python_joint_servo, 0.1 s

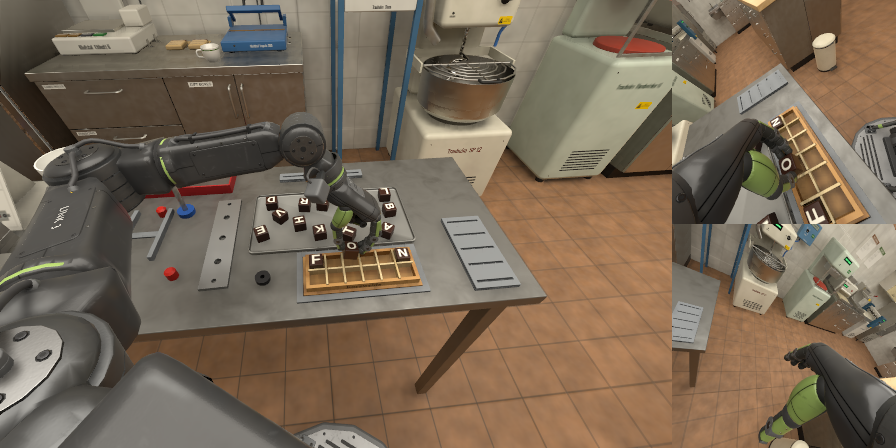R joints 144 77 -97 101 95 -99 24, 391 -412 348, 0 0 -100, 100 0 0, 96, tips 15 -12 123, 21 106 124, 4 106 125, -13 107 122, -28 104 102. L joints 78 57 -75 114 94 -68 -1, 411 159 66, -19 4 -98, -51 85 14, 24, tips 14 -27 124, 23 -65 126, 7 -66 126, -10 -42 58, -22 -41 52. Torso joints 394. Base. Head 27 47. Camera 93 35 484, 61 31 -73, 45 -89 0
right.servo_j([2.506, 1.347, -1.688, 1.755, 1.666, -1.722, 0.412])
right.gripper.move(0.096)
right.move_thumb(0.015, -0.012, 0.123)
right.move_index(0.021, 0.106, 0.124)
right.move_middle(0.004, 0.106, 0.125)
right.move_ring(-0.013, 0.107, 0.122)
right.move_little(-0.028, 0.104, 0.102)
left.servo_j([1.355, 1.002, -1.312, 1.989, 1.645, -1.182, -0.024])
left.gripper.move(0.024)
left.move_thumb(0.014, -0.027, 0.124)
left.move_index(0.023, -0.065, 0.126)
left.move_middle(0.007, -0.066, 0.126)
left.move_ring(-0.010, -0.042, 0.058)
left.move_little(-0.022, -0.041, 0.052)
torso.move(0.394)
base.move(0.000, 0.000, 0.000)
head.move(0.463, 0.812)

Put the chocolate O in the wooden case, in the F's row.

left.servo_j([1.344, 0.999, -1.316, 1.989, 1.634, -1.173, -0.023])
left.gripper.move(0.009)
left.move_thumb(0.016, -0.035, 0.122)
left.move_index(0.023, -0.061, 0.125)
left.move_middle(0.006, -0.062, 0.125)
left.move_little(-0.021, -0.041, 0.052)
